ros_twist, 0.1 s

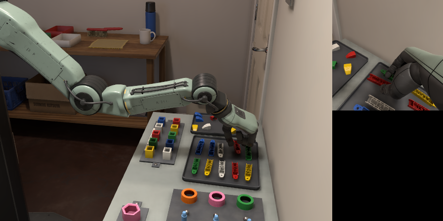R 746 344 38, -12 25 -96, 90 44 0, 11, tips 19 35 149, 21 77 150, 8 52 90, -13 48 79. Base. Camera 1019 -648 617, -43 80 -42, 88 48 1

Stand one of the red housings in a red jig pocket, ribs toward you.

twist: {linear: {x: 0.010, y: 0.021, z: -0.027}, angular: {x: -0.09, y: -0.06, z: 0.00}}
gripper: {position: 0.011}
thumb: {thumb_x: 0.000, thumb_y: 0.000, thumb_z: 0.000}
index: {index_x: 0.000, index_y: 0.000, index_z: 0.000}
middle: {middle_x: 0.000, middle_y: 0.000, middle_z: 0.000}
ring: {ring_x: 0.000, ring_y: 0.000, ring_z: 0.000}
cmd_vel: {linear: {x: 0.000, y: 0.000}, angular: {z: 0.00}}
